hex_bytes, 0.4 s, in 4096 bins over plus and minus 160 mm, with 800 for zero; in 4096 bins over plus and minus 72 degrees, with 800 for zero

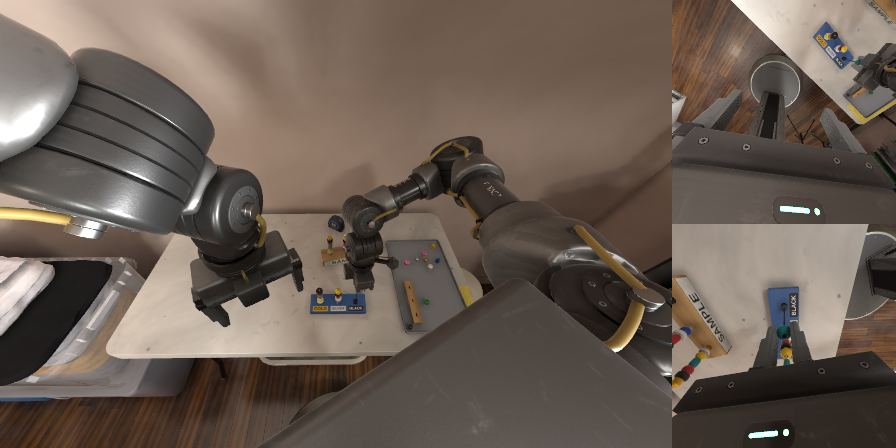R 67 643 338, 0 100 0, 18 0 -98, 18. L -117 350 160, 0 100 0, 88 0 47, 110. Base. Camera 780, 0 73 68, 100 0 0

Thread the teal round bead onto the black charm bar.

7FC80691C800800800FFC800800800800800800000800800800
